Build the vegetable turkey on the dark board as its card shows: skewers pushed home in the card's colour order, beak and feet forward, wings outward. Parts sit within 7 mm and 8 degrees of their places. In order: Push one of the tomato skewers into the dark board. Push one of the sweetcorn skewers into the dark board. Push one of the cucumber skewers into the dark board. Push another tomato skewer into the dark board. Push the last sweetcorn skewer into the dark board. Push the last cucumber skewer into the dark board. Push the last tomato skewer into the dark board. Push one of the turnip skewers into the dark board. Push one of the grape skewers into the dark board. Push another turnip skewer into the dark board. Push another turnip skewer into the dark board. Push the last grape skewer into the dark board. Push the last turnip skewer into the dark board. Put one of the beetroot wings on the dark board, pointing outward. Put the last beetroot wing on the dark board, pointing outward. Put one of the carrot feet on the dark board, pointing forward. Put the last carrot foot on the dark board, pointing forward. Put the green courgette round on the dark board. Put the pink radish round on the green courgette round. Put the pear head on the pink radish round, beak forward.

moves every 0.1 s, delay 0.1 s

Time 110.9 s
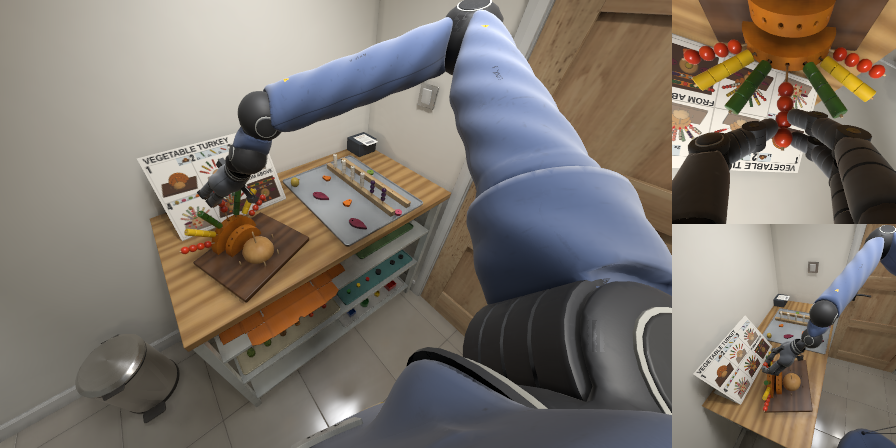C543 R411609402439568541444500417011t500481676i515513677m485517678e562515399

R499503499
R500504498
R500504498
R500503498
R500503498
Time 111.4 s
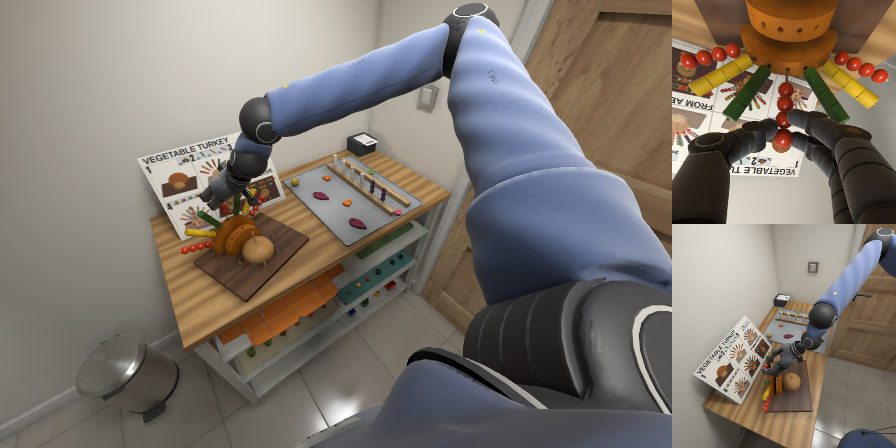C543 R411612402439568541444500417011t500481676i515513677m485517678e562518400

R500504498
R500504498
R500504499e502504501
R500504499e502504501
R499504498e502505501
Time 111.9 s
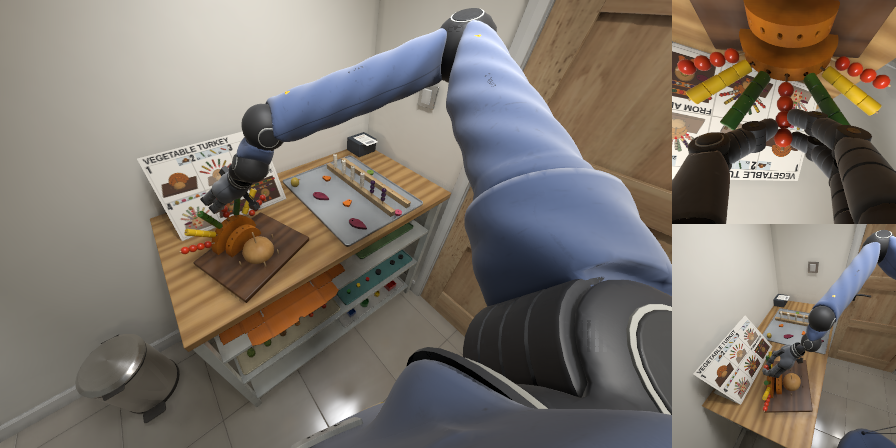C543 R411615402439568541444500417011t500481676i515513677m485517678e562519400

R500505498
R500504498
R500498498
hold
R499499499
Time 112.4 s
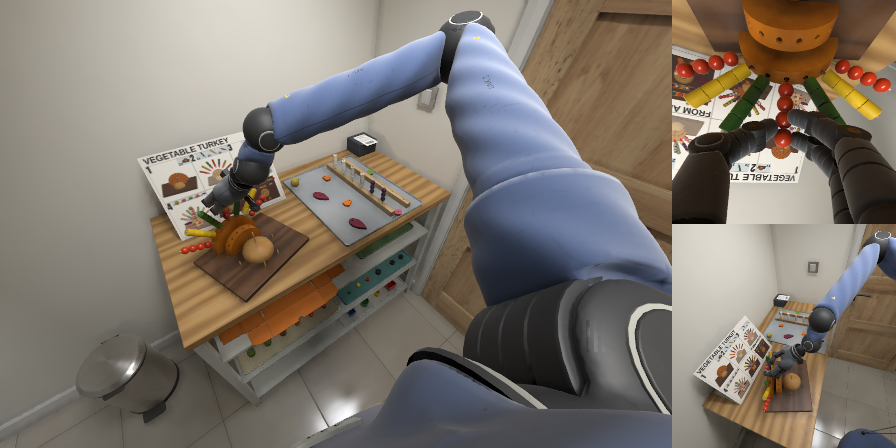C543 R411616402439568541444500417011t500481676i515513678m485517678e561520401

hold
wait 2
Rt500517493i500486494m500481492
Rt500507497i500494498m500492497
Rt500499500i500501500m500501500
Rt500498500i500502500m500502500
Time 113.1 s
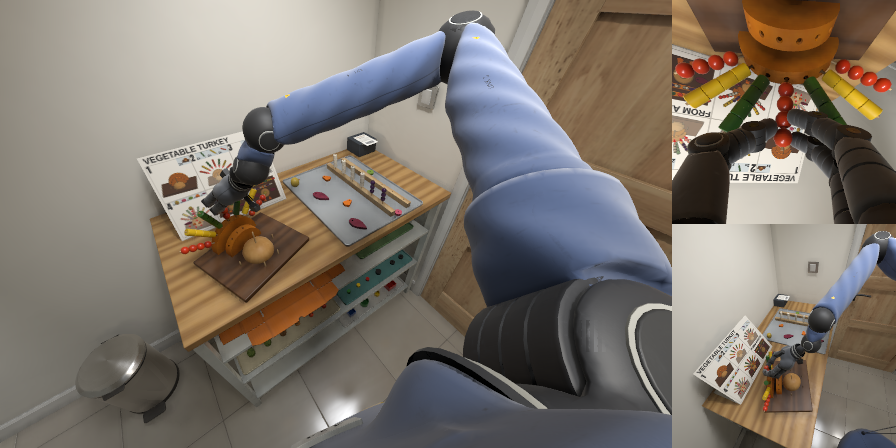C543 R411616402439568541444500417012t500480676i515513678m485518678e561520400

Rt500498500i500504500m500503500
Rt500497500i500505500m500503500
Rt500493500i500510500m500506500
Rt500495500m500505500
Rm500503500
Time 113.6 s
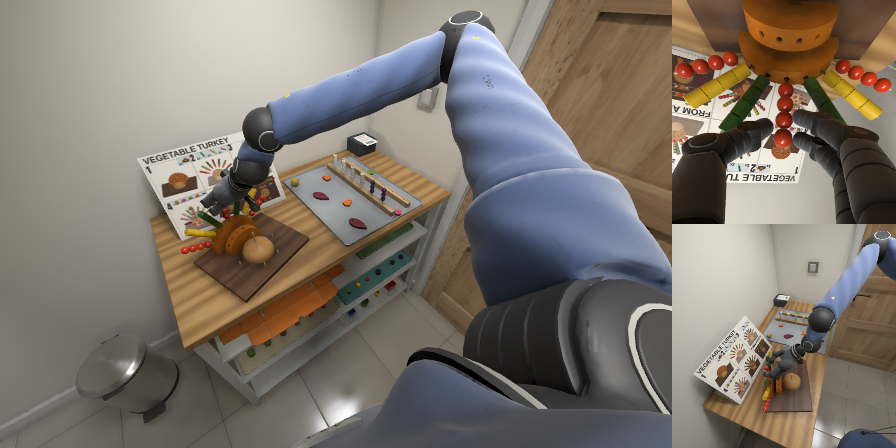C543 R411616402439568541444500417026t500474676i515521677m485524678e561520400

hold
Ri500501501
R501495498
R503490497i500501500
R508485498500499500500t500500501
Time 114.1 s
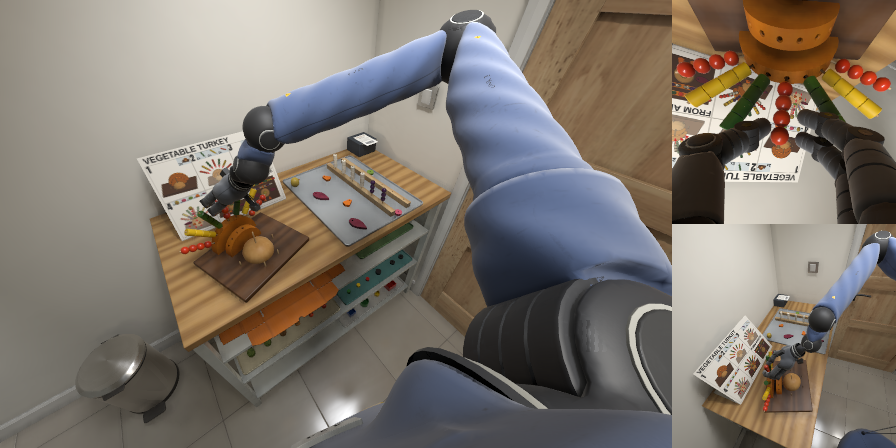C543 R411615402439568541444500417030t500473676i515525678m485525678e562520400

R514482502500498500500t500501501i500498500m500498500
R522483513500496501500t500502500i500497500e542502493
R528488524500493501500t500502500i500499500
R533494532500492501500t500505499i500497499m500497499
R536498536500491502500t500501500i500499500m500499500e562522486
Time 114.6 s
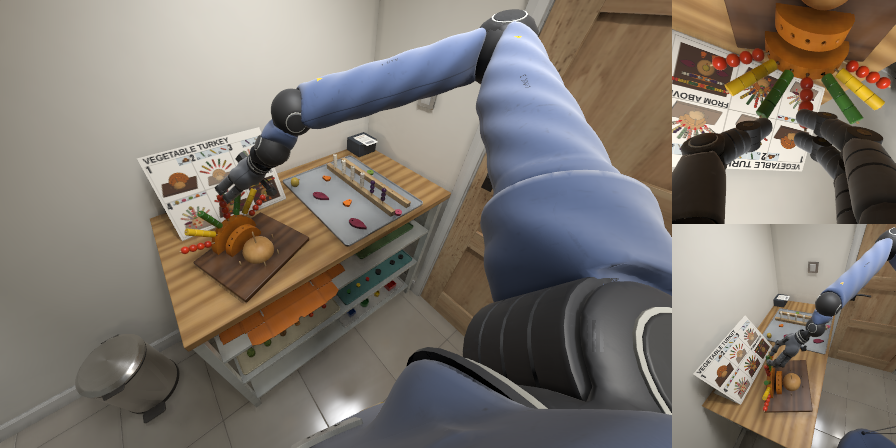C543 R423608409436568536451500413026t500475677i515523678m485523678e579520397

R537499537500490502500e559520483
R537498538500490502500e550520483
R537499537500491502500e544517483
R537499538500491502500
R536499538500490501500
